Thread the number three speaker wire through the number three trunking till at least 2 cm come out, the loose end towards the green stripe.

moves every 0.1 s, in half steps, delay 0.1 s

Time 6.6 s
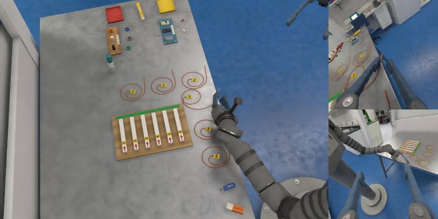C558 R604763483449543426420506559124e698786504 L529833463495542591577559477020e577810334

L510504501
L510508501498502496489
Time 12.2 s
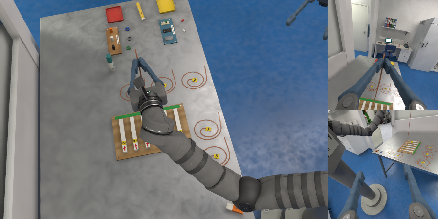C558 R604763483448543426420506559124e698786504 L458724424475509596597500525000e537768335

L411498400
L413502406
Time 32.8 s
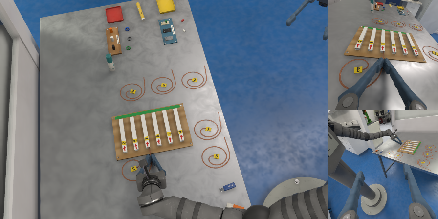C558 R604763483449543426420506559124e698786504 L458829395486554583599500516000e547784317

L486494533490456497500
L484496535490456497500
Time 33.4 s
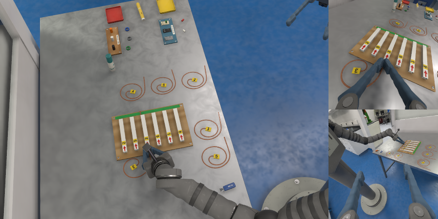C558 R604763483449543426420506559124e698786504 L455828403462561569587500549000e554792318

L498500502
hold
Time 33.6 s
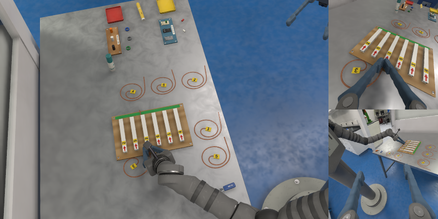C558 R604763483449543426420506559124e698786504 L455828403460562568586500550000e554792319

hold
L500502500500500500528
hold
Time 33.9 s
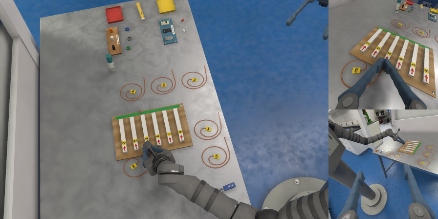C558 R604763483449543426420506559124e698786504 L455828403460561568586500550000e554793319

hold
L500500500
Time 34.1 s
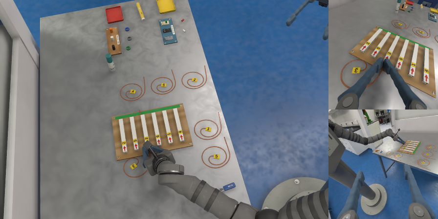C558 R604763483449543426420506559124e698786504 L455829403460561568586500550010e554793319

hold
hold
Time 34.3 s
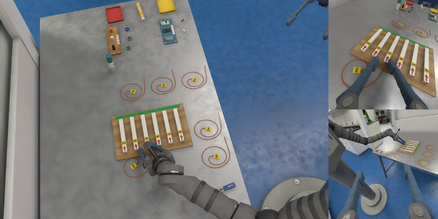C558 R604763482449543426420506559124e698786504 L455828403460561568586500550028e554793319

L500496500500504500500
L502486498502512500500
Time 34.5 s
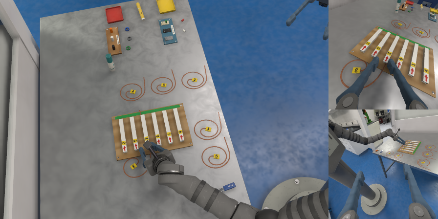C558 R604763482449543426420506559124e698786504 L455828403460562568586500550028e554793319

L504470494504524502500
L505456490504534502500
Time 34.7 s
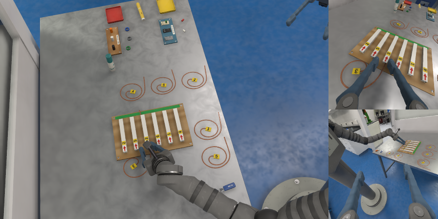C558 R604763483448543426420506559124e698786504 L455827403464561571589500545028e552791318

L512440477504538502500
L519424463504536502500
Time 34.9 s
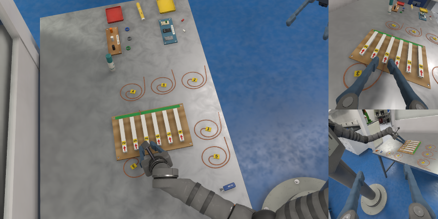C558 R604763483449543426420506559124e698786504 L456824402470560574593500537028e551789317

L528410446504532502500
L534400436504528500500e486460439
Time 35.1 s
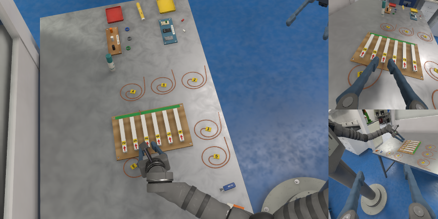C558 R604763482449543426420506559124e698786504 L458815398479559578597501526028e547783311

L535402431502524500500
L534408436502522500500
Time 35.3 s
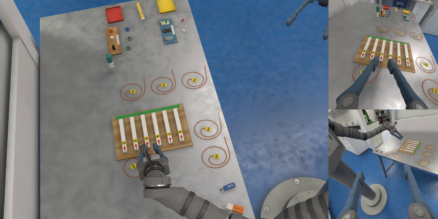C558 R604763483448543426420506559124e698786504 L461808393483558580598500520028e547782309

L528424446502518500500
L519444463502514498500
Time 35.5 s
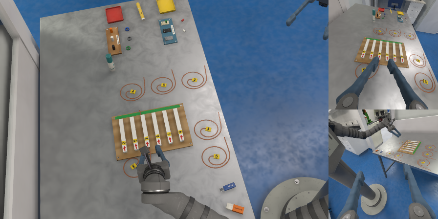C558 R604763483448543426420506559124e698786504 L463800388488558581599501514028e547779303

L512468477502510498500
L505484490
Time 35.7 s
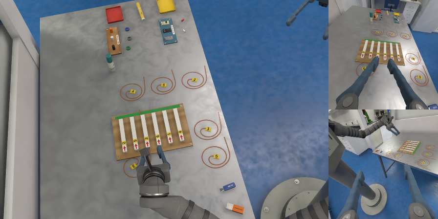C558 R604763483448543426420506559124e698786504 L465796384491558581599500511028e546776299

hold
hold
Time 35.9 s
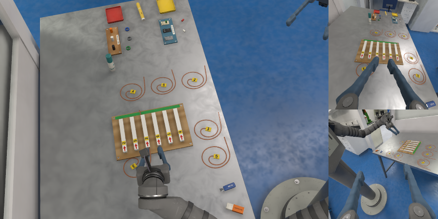C558 R604763482448543426420506559124e698786504 L465795384493557582600500509028e546774299

hold
hold
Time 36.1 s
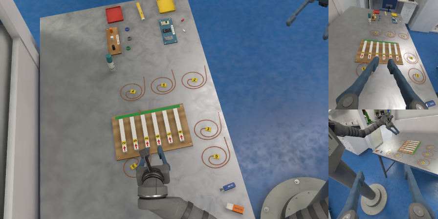C558 R604763483449543426420506559124e698786504 L465795384493557582600500509028e545774299

hold
hold
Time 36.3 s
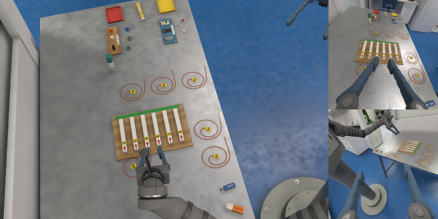C558 R604763482449543426420506559124e698786504 L465795384493557582600500509028e545774299

hold
hold
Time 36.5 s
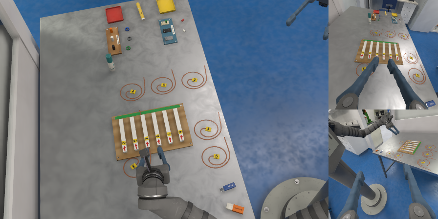C558 R604763483449543426420506559124e698786504 L465795384493557582600500509028e545774299

hold
hold
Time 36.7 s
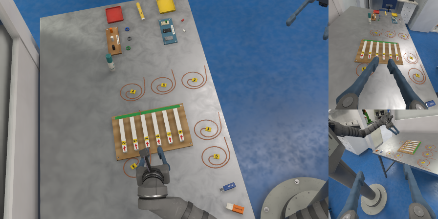C558 R604763483449543426420506559124e698786504 L465795384493557582600500509028e545774299

done
